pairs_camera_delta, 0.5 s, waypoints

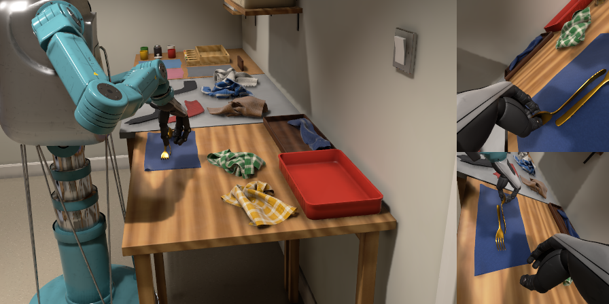R -163 -33 1478, -9 97 23, 67 -11 74, 26, tips 15 27 125, 21 67 126, 4 67 125. L -192 -66 1770, 7 93 37, -99 11 -9, 0, tips 15 -38 123, 23 -50 124, 4 -50 125. Base. Camera 603, -3 -93 -37

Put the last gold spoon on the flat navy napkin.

R: grip=+1 thumb thumb_x=+0 thumb_y=-1 thumb_z=+0 index index_x=+0 index_y=+0 index_z=+0 middle middle_x=+0 middle_y=+0 middle_z=+0 | L: position x=+0 y=+2 z=+1 rotation rx=-0.1 ry=+0.5 rz=+0.2 thumb thumb_x=+0 thumb_y=+1 thumb_z=+0 index index_x=+0 index_y=+0 index_z=+0 middle middle_x=+0 middle_y=+0 middle_z=+0 | base forward=+0 left=+1 turn_left=+0.0
